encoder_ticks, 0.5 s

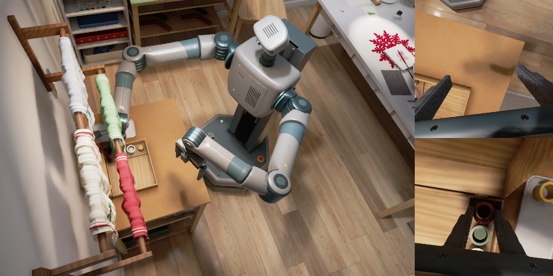R joints 86 33 -89 81 -108 84 -108, 764 -246 59, 24 -10 -97, -40 -92 0, 40. L joints 101 27 -85 102 -79 98 -105, 578 93 211, 0 0 -100, 0 100 0, 128. Torso joints 590. Base. Camera 983 412 1448, -40 -26 -88, -72 68 13
3029,2424,1040,2967,823,3002,824,40,3192,2358,1082,3204,1151,3160,859,128,590,0,0,2048

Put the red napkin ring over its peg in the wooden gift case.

3025,2423,1039,2964,821,2998,824,54,3193,2358,1082,3204,1151,3160,859,128,590,0,0,2048
